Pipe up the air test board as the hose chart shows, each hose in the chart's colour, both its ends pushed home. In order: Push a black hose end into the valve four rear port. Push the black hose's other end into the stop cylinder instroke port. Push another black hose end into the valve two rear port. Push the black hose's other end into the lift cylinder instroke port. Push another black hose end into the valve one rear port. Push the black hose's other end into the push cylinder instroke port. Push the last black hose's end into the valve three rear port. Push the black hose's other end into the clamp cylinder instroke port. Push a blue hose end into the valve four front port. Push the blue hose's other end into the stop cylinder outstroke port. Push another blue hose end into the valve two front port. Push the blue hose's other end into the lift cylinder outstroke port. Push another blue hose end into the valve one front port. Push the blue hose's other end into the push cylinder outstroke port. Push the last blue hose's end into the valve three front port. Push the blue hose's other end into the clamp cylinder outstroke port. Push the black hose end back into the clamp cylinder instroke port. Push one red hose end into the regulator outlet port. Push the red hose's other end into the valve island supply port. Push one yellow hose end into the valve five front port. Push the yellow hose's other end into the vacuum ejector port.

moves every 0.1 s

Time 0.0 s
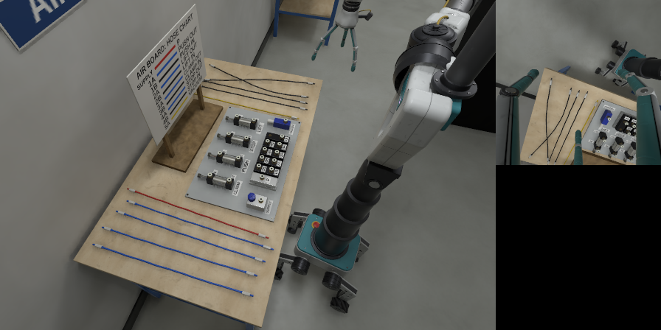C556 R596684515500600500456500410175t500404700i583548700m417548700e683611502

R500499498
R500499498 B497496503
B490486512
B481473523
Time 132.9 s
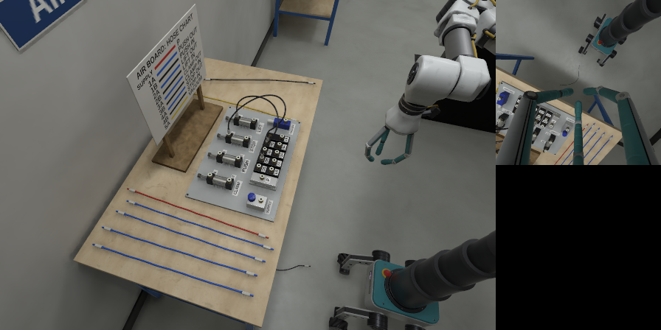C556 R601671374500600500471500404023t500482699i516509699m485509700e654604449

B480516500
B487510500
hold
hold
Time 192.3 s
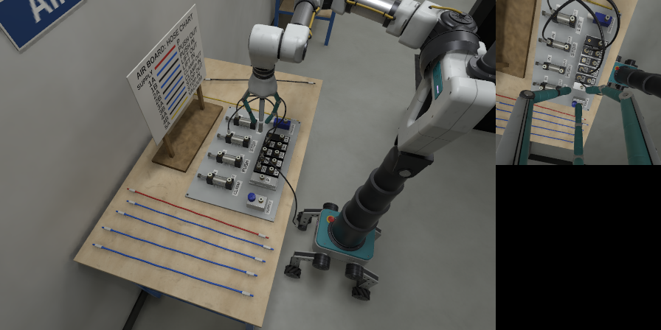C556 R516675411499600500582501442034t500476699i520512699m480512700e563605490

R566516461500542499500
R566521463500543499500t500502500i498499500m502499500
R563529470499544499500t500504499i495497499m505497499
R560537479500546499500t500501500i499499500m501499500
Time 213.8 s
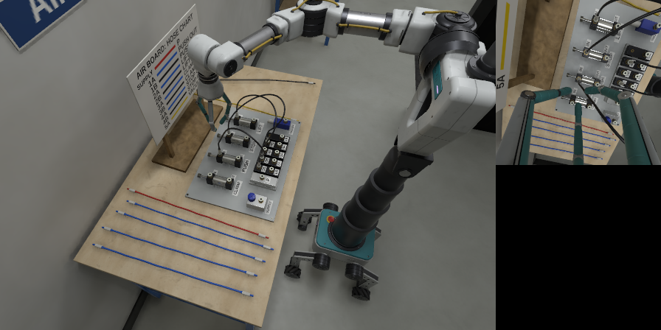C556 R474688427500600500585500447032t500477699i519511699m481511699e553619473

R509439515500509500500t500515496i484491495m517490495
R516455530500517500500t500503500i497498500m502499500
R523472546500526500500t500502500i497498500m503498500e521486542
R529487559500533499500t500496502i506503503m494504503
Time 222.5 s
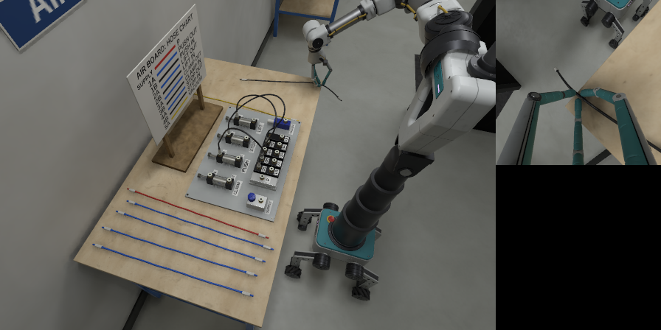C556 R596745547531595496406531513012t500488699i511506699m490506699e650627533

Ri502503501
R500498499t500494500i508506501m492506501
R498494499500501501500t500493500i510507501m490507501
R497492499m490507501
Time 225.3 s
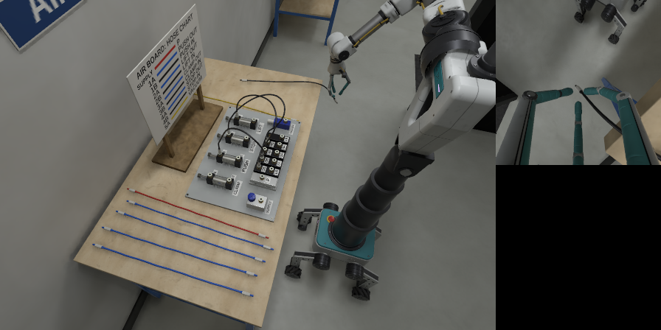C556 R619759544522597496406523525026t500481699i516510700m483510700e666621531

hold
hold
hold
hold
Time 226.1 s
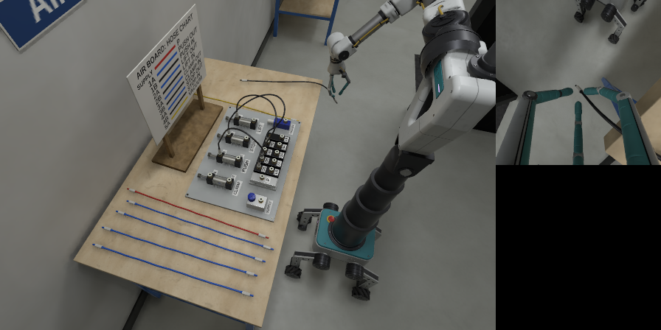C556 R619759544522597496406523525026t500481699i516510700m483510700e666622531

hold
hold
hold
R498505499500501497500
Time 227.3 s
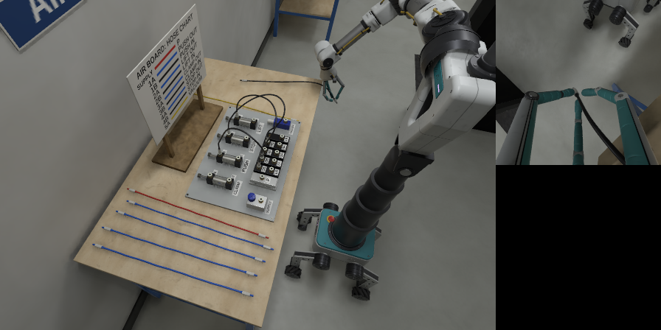C556 R618767544537592492411538525015t500485699i512507698m489506698e652632532

Rt500503499i498499499m502498499
Rt500503499i497498499m503498499
Rt500503500i498499501m503499501
Rt500502501
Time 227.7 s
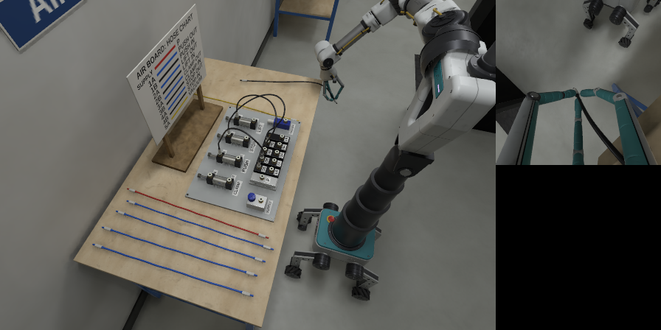C556 R618768544537592492411538525010t500488699i510506699m491505699e652632532

Rt500502501i498499501m502499501
Rt500504500i496498500m504497500
Rt500504500i496498500m505497500
Rt500501500i496498500m501500500
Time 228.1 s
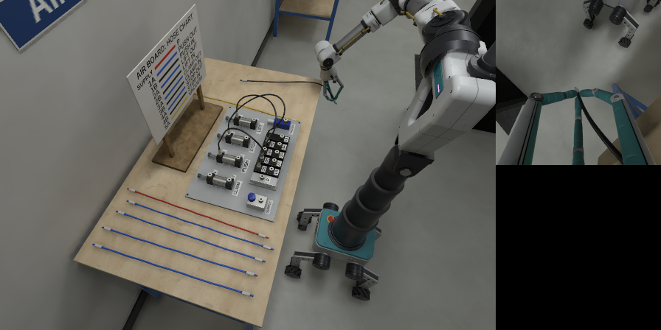C556 R618768544537592492411538525005t500491700i508505700m493504700e652632532

Rt500504499i494497498m506496498
Rt500505498i493496497m508496497
hold
hold
R499485499500498504500
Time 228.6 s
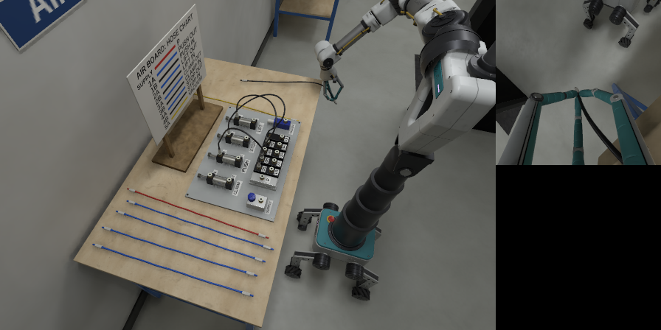C556 R618768544537592492411538525004t500491699i508504700m493504700e652632532

R497470500501496508500t500505498i493496497m508496496
R495450501501494514500
R493436500501491517500t500506498
R489426499500488518500i492496497m509495497
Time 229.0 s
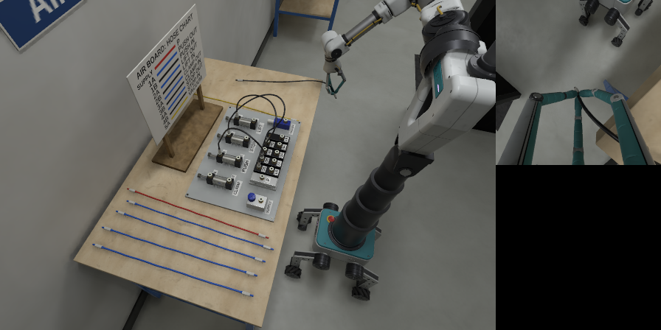C556 R616754545525597495405526520004t500491699i507504700m493504700e664622532

R484421496500484517500t500507498i491495496m510494496
R477421493499479513500i490494496m511494496
R472421489499475509500e529483489
R467423486499473506500
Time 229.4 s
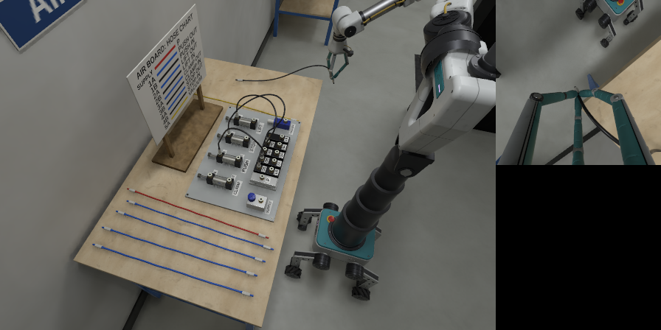C556 R607728543509600499400509497004t500492699i507504700m493504700e679610527

R465423486499471505500
R465424485499470504500
R466424484499470504500
R466425481499469503500
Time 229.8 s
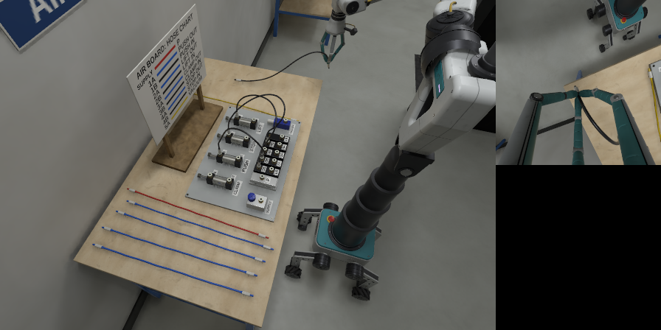C556 R595702539503600500407503463004t500492699i507504700m493504700e682609526

R467426477499468503500
R469427471499465502500
R471429465499463501500
R472430460500460500500
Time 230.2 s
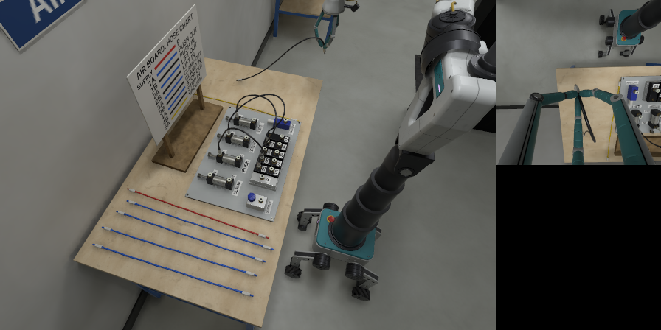C556 R584678530500600500429500430004t500492699i507504700m493504700e675610529

R473431457500459500500
R474432456500459500500
R475434456499460500500e449499509
R479442460500464499500e451494506
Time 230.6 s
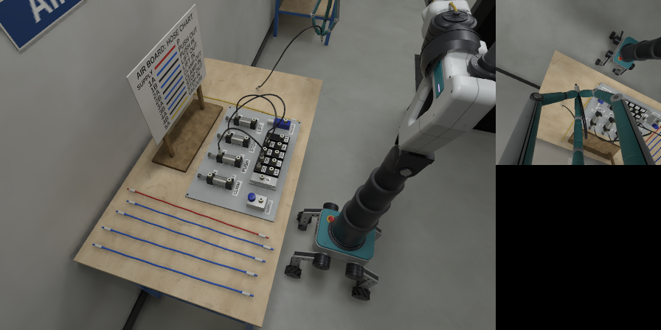C556 R575657518499600501464500407004t500492699i507504700m493504700e659612533

R482451465500469499500e457490504
R485458468500473499500e467485502
R487461462499470500500e469477499
R488463452499464500500e469471497
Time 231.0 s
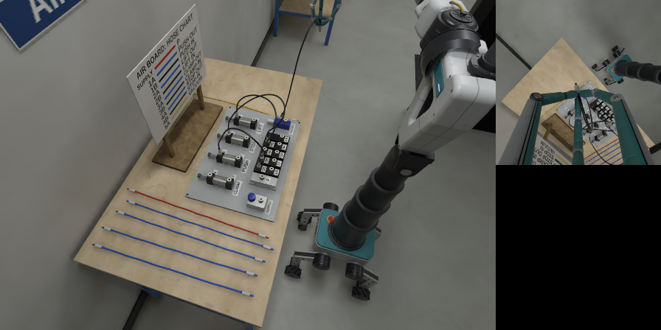C556 R568639505500600500506500400004t500492699i507505700m492504700e644607534

R492470439500458500500e467474496
R496480429500454500500t500506498i491495496m510495495e465480495
R500491423500454500500t500505498i493496497m509496496e465480493
R501499422499454499500i492495497m510495496e466477491
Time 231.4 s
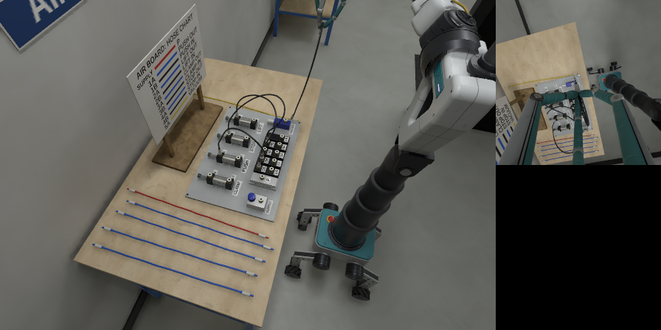C556 R566632483500600501555501416004t500492699i507505700m492504700e631598532

R499509424498459498500t500506499i491494497m511494496
R494519429498465496500t500507498i490494496m512494495
R487533435498474495500
R480544440498481495500
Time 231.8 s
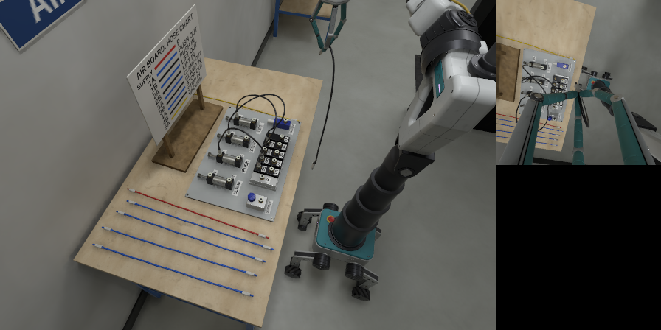C556 R564637458503600501585498447004t500493699i507505700m492504701e613592527

R477553443498487496500t500506498e447516481
R476557445499490498500
R476558448499491501500
R474559451499492504500
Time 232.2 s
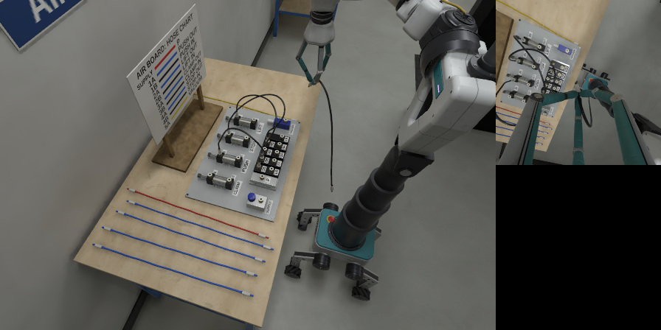C556 R556656440508600501591493460004t500493699i507505700m492504701e592598518

R471559460499493506500
R467558470499495506500
R463557481499497505500
R460555490499499504500
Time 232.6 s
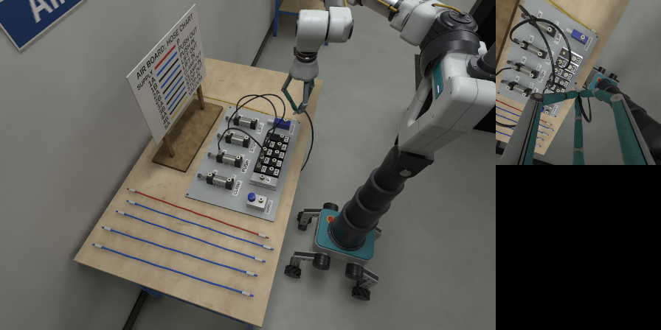C556 R544677428503600500594498467004t500493699i507505700m492505701e580610511

R461551496e490528491
R465544499e494523494
R474532500
R483520500
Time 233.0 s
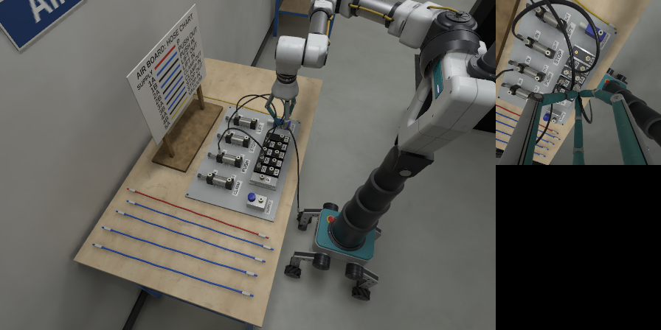C556 R532693427501600500594499467004t500493699i507505700m492505701e576619507

Rt500505498i491494496m510494495
R497503499t500504499i493495497m509495496
R499500499
R500499499500500501500
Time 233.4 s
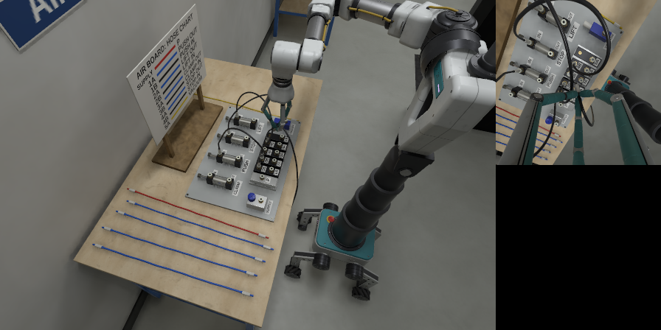C556 R530695427500600500594500467004t500492699i507505700m492505701e575620506

hold
R501499499
hold
hold
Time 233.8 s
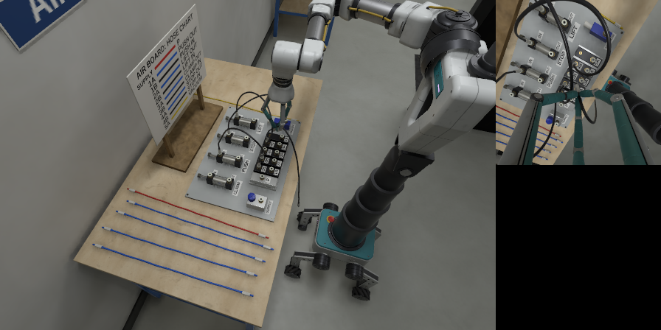C556 R530695428500600500594500467004t500492699i507505700m492505701e576620506

R497511498
R492524497
R488539497
R485546496
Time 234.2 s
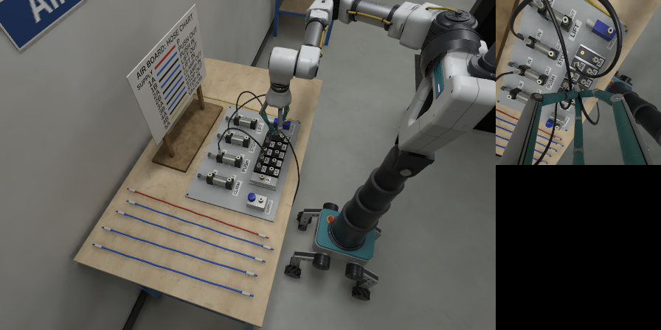C556 R527702427500600500594500467004t500493699i508505700m493505701e575624505

R486544497
R490538497
R494525498
R497515498
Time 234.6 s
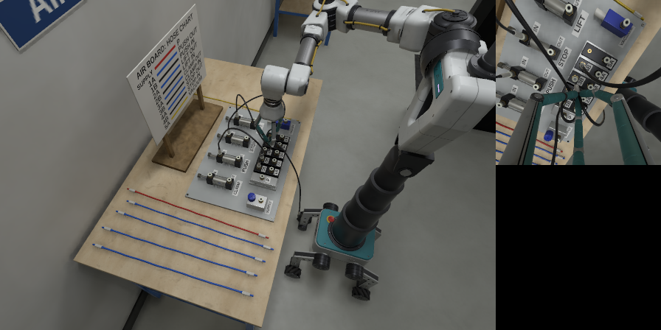C556 R523716427500600500594500467004t500493699i508505700m493505700e574632502

R498506499
hold
hold
hold
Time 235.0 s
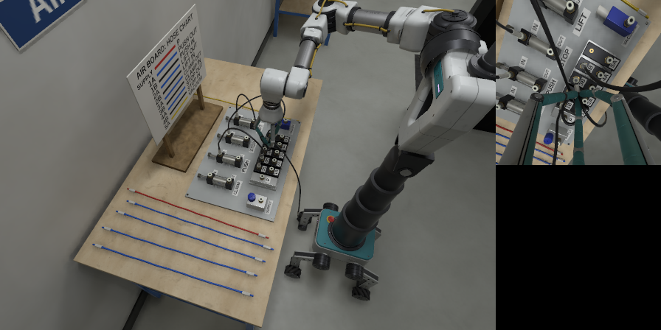C556 R523718427500600500594500467004t500493699i508505700m493505700e574633502

hold
hold
hold
hold
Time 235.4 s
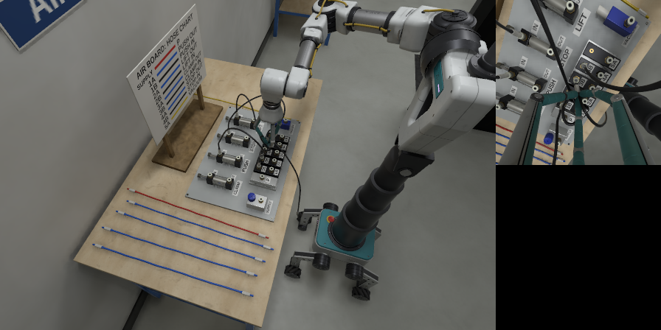C556 R523717427500600500594500467004t500493699i508505700m493505700e574633502

hold
hold
hold
hold
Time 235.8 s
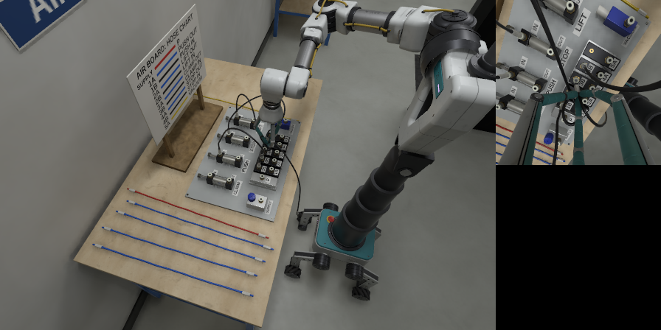C556 R523717427500600500594500467004t500493699i508505700m493505700e574633502

R500504501
R500508504
R500511503
R500510500
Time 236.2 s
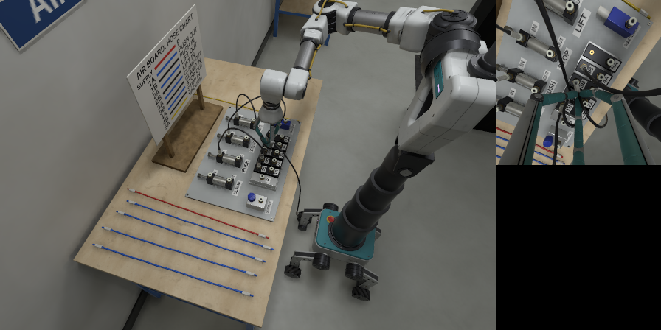C556 R523720428500600500594500467004t500493699i508505700m493505700e574634502

R501509497
R501507497
R501506497
R500505498
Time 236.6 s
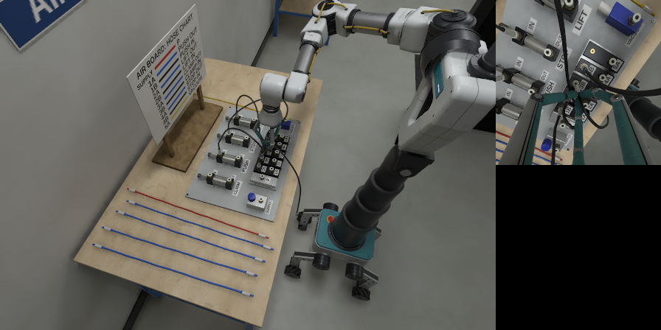C556 R523723427500600500594500467004t500493699i508505700m493505700e574636502

R500505498
R500505499t500504499i492494497m509494496
R499504502t500505498i491493496m510493495
R498502505t500505498i490493496m511492495
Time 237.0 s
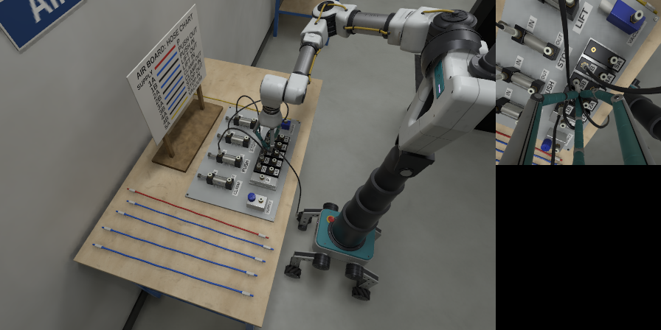C556 R523723427499600500595500467004t500494698i507506700m492506700e574636501

R496501508
R496501509
R495501510
R495502509
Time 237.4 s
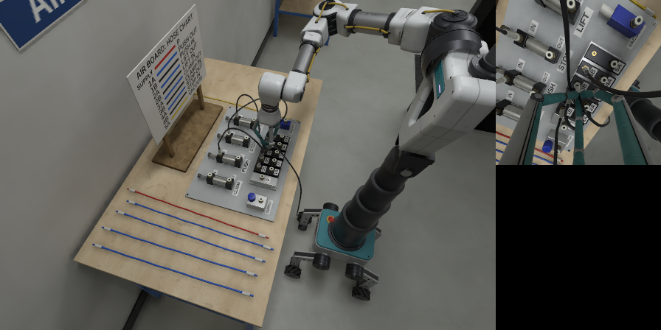C556 R521723429500600499595500467004t500494698i507507700m493506700e575635502

R495502509
R495502508
R497504506
R499505503
